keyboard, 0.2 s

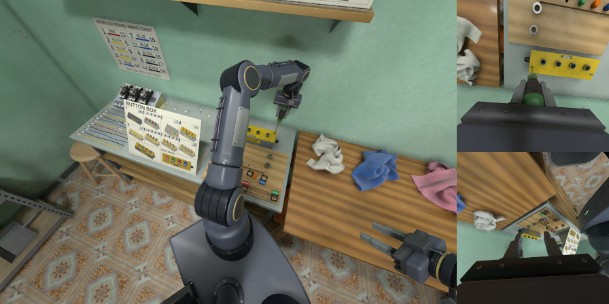R 415 525 80, -35 71 61, -86 0 -50, 45. L 264 570 621, -2 100 2, -95 -2 30, 29. Base. Head 60 55. Camera 1557, 0 82 57, 100 0 0

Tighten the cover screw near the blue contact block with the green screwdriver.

L> x29
